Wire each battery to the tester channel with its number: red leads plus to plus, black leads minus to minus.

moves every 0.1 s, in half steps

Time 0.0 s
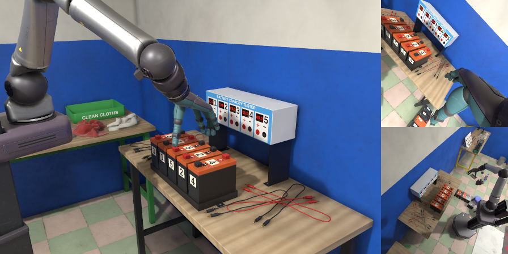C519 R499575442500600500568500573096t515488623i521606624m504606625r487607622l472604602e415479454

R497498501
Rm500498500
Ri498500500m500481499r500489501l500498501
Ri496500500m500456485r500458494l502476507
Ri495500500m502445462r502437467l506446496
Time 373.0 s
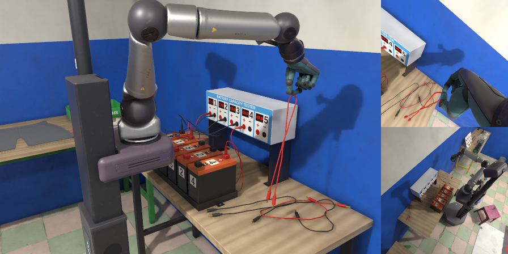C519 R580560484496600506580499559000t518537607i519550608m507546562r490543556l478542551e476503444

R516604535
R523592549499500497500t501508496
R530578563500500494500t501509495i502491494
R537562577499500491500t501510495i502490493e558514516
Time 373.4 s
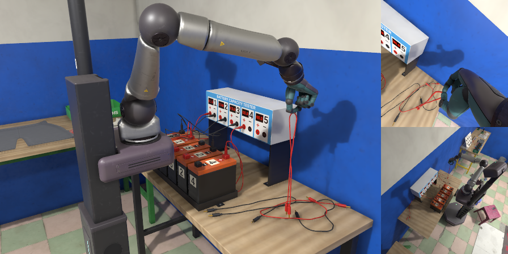C519 R583577491496600506581499559000t518538607i519550608m507546562r490543556l478542551e483506443

R544548586501500487500t501512494i502489492
R548532592501500487500t501513493
R549522595502500486500i502488491
R550510597502500486500
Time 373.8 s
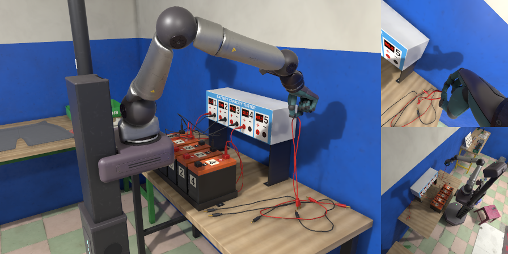C519 R591584505502600506581494559000t518538607i520550608m507546562r490543556l478542551e492507448

R549504599504500486500t501512493i502489491
R549498599504500486500t501511494i502490492
R549496599504500486500t500507496i501493495
R547496598504500486500
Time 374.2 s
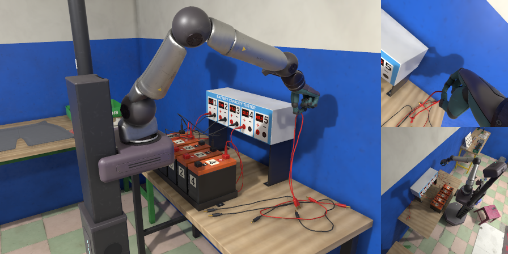C519 R599585520509599508580488559000t518538607i520550608m507546562r490543556l478542551e501507457

R547490594504500484500
R543476579504500486500
R535458560505500487500
R525450539505500489500
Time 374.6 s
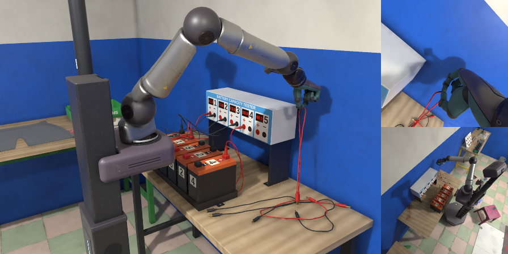C519 R606582533516598510579481559000t519538607i521550609m507546562r490543556l478542551e507507465

R517450522
R509464510
hold
R499492502501500498500
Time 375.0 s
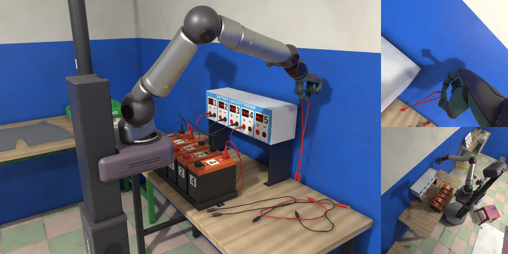C519 R609576536519597512578478558000t519538607i521550609m507546562r490543556l478542551e507506467

R498496499
hold
hold
hold
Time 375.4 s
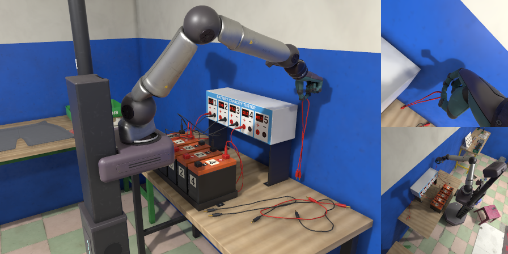C519 R609576536519597512578477558000t519538607i521550609m507546562r490543556l478542551e507506467

hold
hold
R497498497
hold
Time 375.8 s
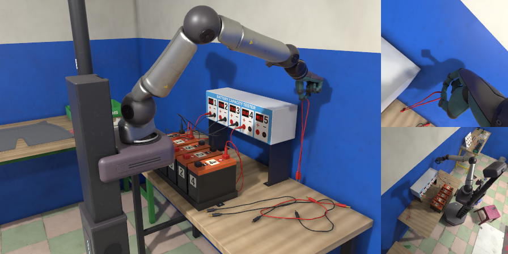C519 R609576536519597512578477558000t519538607i521550609m507546562r490543556l478542551e507506467

hold
hold
hold
hold
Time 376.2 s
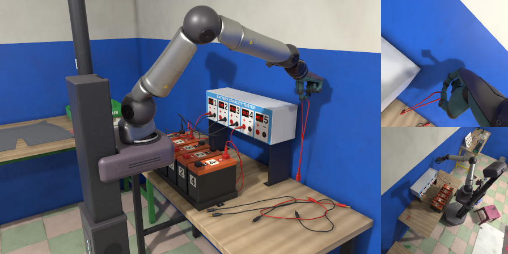C519 R609576536519597512578477558000t519538607i521550609m507546562r490543556l478542551e507506467

hold
hold
hold
R497498501
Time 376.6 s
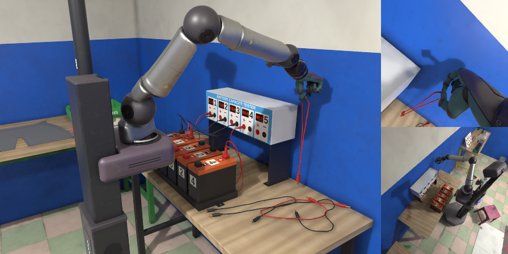C519 R609576536519597512578477558000t519538607i521550609m507546562r490543556l478542551e507506467

hold
hold
hold
hold
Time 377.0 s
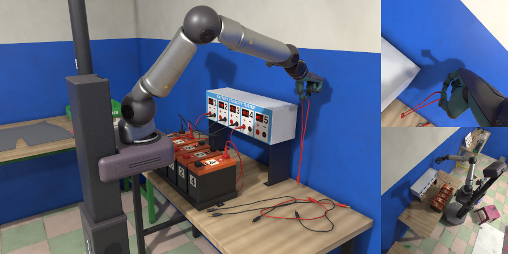C519 R609576536519597512578477558000t519538607i521550609m507546562r490543556l478542551e507506467

hold
hold
hold
hold
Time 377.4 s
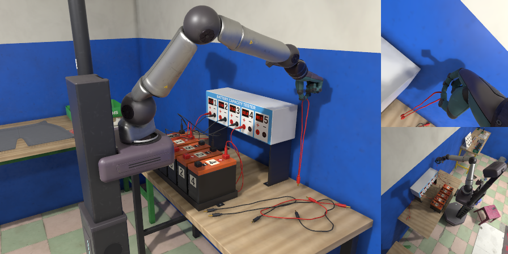C519 R609576536519597512578477558000t519538607i521550609m507546562r490543556l478542551e507506467

hold
hold
hold
hold
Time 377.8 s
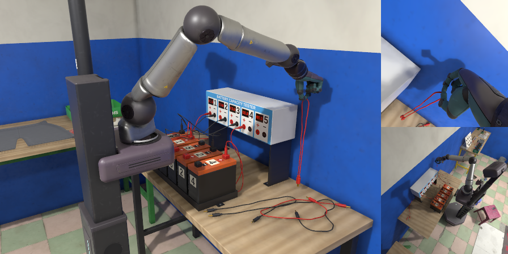C519 R609576536519597512578477558000t519538607i521550609m507546562r490543556l478542551e507506467

hold
hold
hold
hold
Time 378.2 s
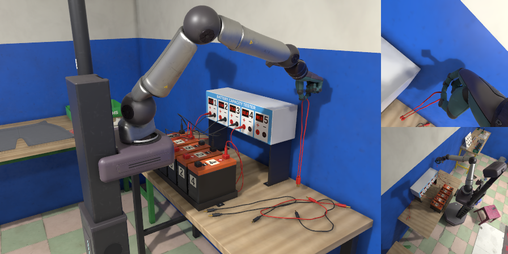C519 R609576536519597512578477558000t519538607i521550609m507546562r490543556l478542551e507506467

hold
hold
hold
hold
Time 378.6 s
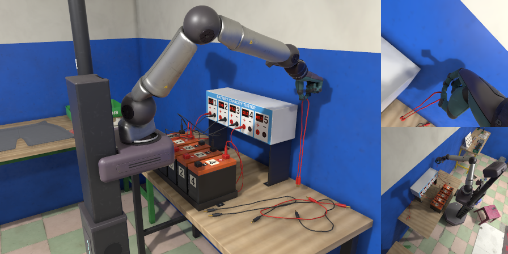C519 R609576536519597512578477558000t519538607i521550609m507546562r490543556l478542551e507506467

hold
hold
hold
R490480493499500502500
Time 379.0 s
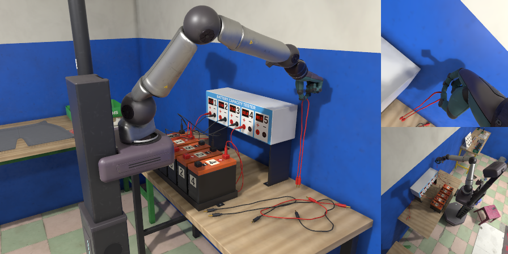C519 R609576536519597512578477558000t519538607i521550609m507546562r490543556l478542551e507506467

R481460488498500504500
R469428476498500506500e462478486
R459402469497500507500e449470483
R450382464497500507500e439466485
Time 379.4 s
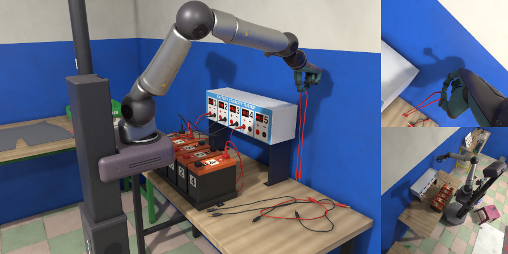C519 R605565532517598511579480559000t519538607i521550609m507546562r490543556l478542551e502503465

R447372460496500509500e435464490
R445368460496500509500e436466497
R443366461497500512500t500508495i500492494
R442364469497500512500t500509495i500491493
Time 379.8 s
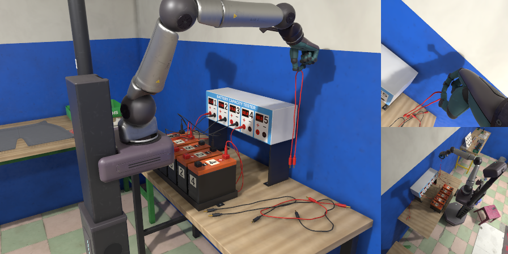C519 R598547527513599509579484559000t518538607i521550608m507546562r490543556l478542551e492497464

R440362477497500512500t500511494i501490492
R439360485497500512500t501512493i502489491
R439360490497500512500t501513493i502488491
R439360491499500513500e481482525
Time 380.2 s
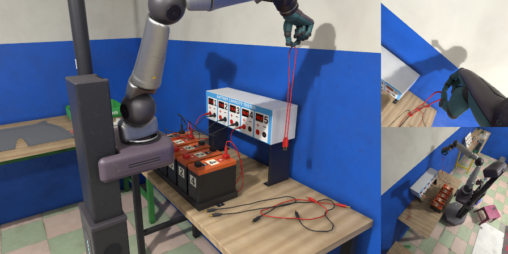C519 R588524523506600507581491559000t518538607i519550608m507546562r490543556l478542551e485493467

R439362496499498513500e492488525
R440378503498498510500e498490525
R441398516499496508500t501513492
R435426546500490506500
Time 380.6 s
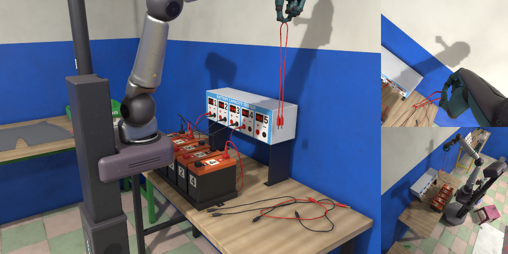C519 R579505524501600507580495560000t518538607i520550608m507546562r490543556l478542551e483491471

R428450572500486504500
R420466596499482502500t501511494i502489492
R417476608499480502500t500507496i501492495
R415484618500482500500t500506496i501493495
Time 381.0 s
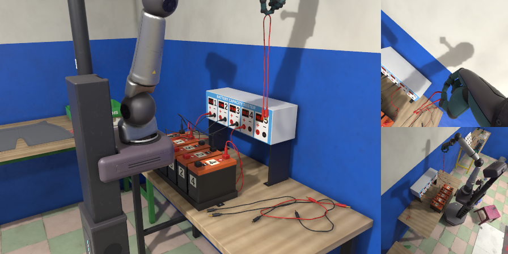C519 R567500538499600506574497567000t518538607i520550609m507546562r490543556l478542551e480488476

R417490624502486501500e474484535
R418494628502490501500e474486537
R419496629503492499500e480488537
R421498630503494499500
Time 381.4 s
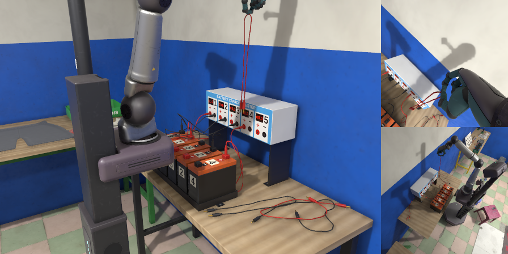C519 R554499558498600507570496571000t519538607i522550608m507546562r490543556l478542551e476486482

R421500630503494499500
R421500630504494500500
R421498630504492500500
R422498628
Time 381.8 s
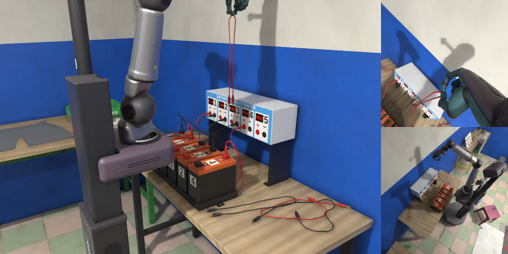C519 R544499576498600508568495573000t519538607i522550608m507546562r490543556l478542551e475485488

R422498628503492499500
R420498627503494499500
R420498627503492499500e548512561
R424498624e549516569
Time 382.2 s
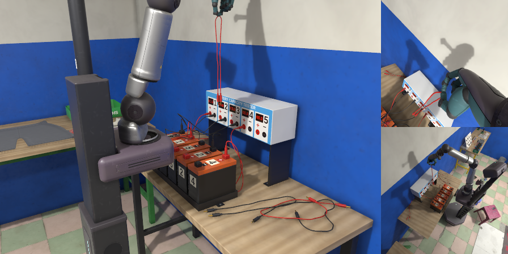C519 R530499598498600509565494576000t519538607i522550608m507546562r490543556l478542551e480486496

R427498617504494500500
R439500598t499507497
R451500575503496499500
R469498543
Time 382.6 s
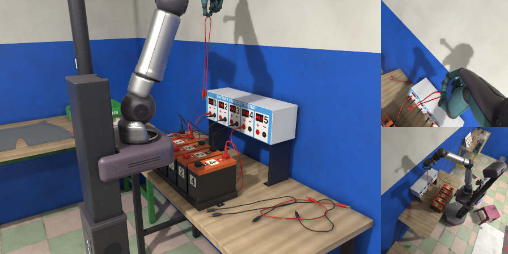C519 R521499613498599510563493577000t519538607i522550609m507546562r490543556l478542551e486488507

R483498519
R494498504
hold
hold
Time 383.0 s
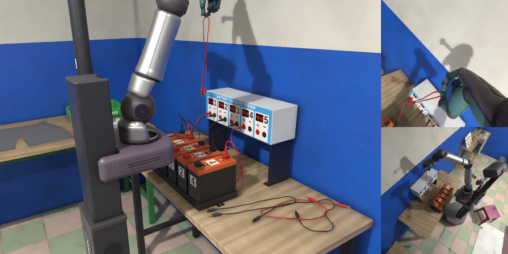C519 R519499616498599510563493577000t519538607i522550609m507546562r490543556l478542551e486489509

hold
hold
hold
R500498494
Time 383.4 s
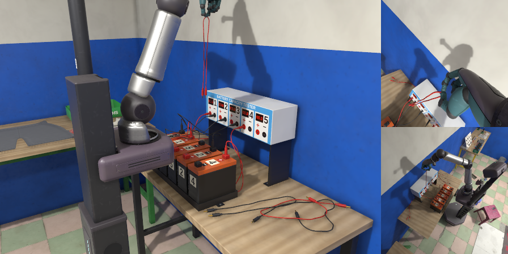C519 R519499616498599510563493577000t519538607i522550609m507546562r490543556l478542551e486489509

R501498492
hold
hold
hold
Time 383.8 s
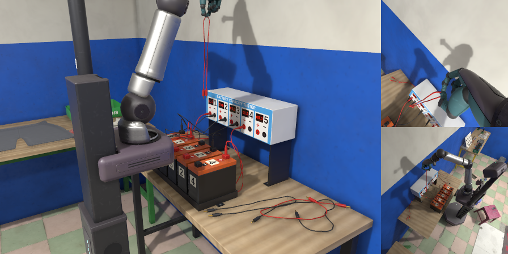C519 R520499615498599510563493577000t519538607i522550609m507546562r490543556l478542551e486489509

hold
hold
hold
B500501500
